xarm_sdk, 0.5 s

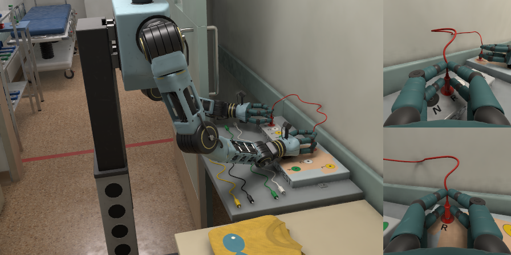R 588 -88 76, 96 27 0, 27 -96 1, 0, tips 18 -7 131, 19 8 132, -19 12 131, -19 -11 131. L 528 154 75, 82 -57 0, -57 -82 -3, 0, tips 18 7 132, 19 -8 132, -19 -11 131, -19 12 131. Base. Camera -62 -1286 750, 17 89 -42, 98 -21 -5
right.set_servo_cartesian([588.1, -87.6, 75.9, 128.9, -89.6, 66.6])
right.set_gripper_position(0)
right.move_thumb(18.5, -7.0, 131.4)
right.move_index(18.6, 8.1, 131.6)
right.move_middle(-18.6, 12.0, 131.1)
right.move_ring(-18.6, -11.4, 131.0)
left.set_servo_cartesian([527.6, 153.9, 74.9, -89.0, -88.1, -125.5])
left.set_gripper_position(0)
left.move_thumb(18.4, 7.0, 131.6)
left.move_index(18.6, -8.0, 131.7)
left.move_middle(-18.6, -11.3, 130.7)
left.move_ring(-18.6, 12.0, 130.7)
base.move(0.0, 0.0, 0.0)

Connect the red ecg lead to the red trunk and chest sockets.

right.set_servo_cartesian([587.8, -87.6, 65.3, 156.6, -89.3, 38.9])
right.move_thumb(18.5, 22.0, 112.4)
right.move_index(18.6, -33.5, 99.2)
right.move_middle(-18.6, -27.6, 102.6)
right.move_ring(-18.6, 27.7, 102.4)
left.set_servo_cartesian([528.3, 153.8, 64.3, -97.5, -88.2, -117.0])
left.move_thumb(18.4, -22.0, 111.6)
left.move_index(18.6, 32.6, 99.1)
left.move_middle(-18.6, 26.8, 102.7)
left.move_ring(-18.6, -25.9, 102.7)
base.move(0.2, 0.0, 0.0)
